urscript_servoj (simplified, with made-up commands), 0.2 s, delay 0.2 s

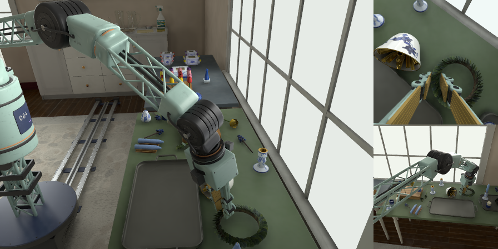R joints 35 76 44 17 55 -77, 981 -573 52, 23 14 -96, 53 -85 0, 29. Torso joints 158. Base. Camera 849 -1196 689, 4 88 -48, 100 -6 -3
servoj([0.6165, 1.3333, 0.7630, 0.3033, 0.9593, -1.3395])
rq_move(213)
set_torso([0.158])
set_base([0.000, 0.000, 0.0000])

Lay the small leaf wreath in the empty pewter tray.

servoj([0.6425, 1.1767, 1.0861, 0.3444, 0.8149, -1.4316])
rq_move(227)
set_base([0.000, 0.000, -0.0001])
